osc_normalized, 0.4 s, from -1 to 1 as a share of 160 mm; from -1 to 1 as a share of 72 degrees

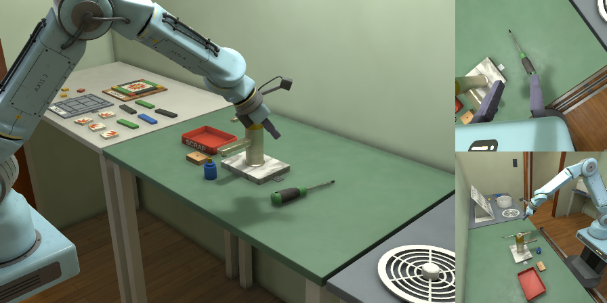R 632 -269 197, 50 -30 -81, -46 -89 5, 47. Base. Camera -195 -1076 680, 59 69 -42, 75 -66 -4

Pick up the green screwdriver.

[0.253, -0.202, -0.312, 0.026, -0.038, 0.195, -0.31, 0.000, 0.000, 0.000]
